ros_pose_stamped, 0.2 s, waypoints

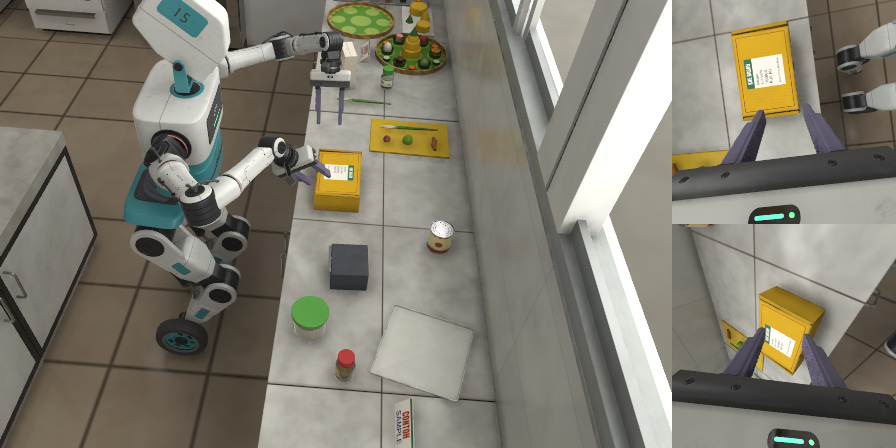R 477 -114 167, 48 43 -77, -85 0 -53, 60. L 497 135 201, 3 -35 -94, -100 0 -4, 60. Base. Camera 547 -1502 1434, 0 69 -73, 100 5 5
right_pose: {position: {x: 0.4768, y: -0.1142, z: 0.1672}, orientation: {x: -0.707, y: 0.620, z: -0.042, w: 0.338}}
right_gripper: {position: 0.0601}
left_pose: {position: {x: 0.4971, y: 0.1347, z: 0.2008}, orientation: {x: 0.693, y: -0.698, z: 0.138, w: 0.112}}
left_gripper: {position: 0.0604}
base: {forward: 0.0000, left: 0.0000, turn_left: 0.000}

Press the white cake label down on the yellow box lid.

finished: true
